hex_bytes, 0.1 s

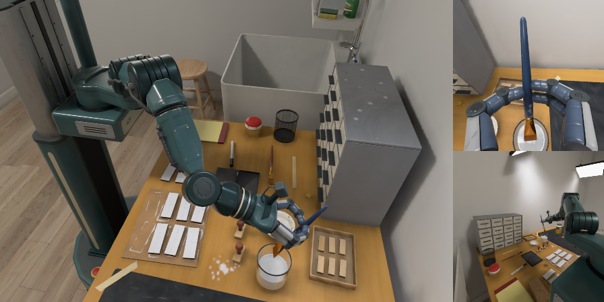R 159 524 361, 91 41 -10, -10 0 -99, 7, tips 0 -12 107, 10 9 109, -10 10 109. Camera 746, 0 66 75, 100 0 0

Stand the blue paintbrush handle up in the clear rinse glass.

75C805843800800800FFF800800800800800800800800800
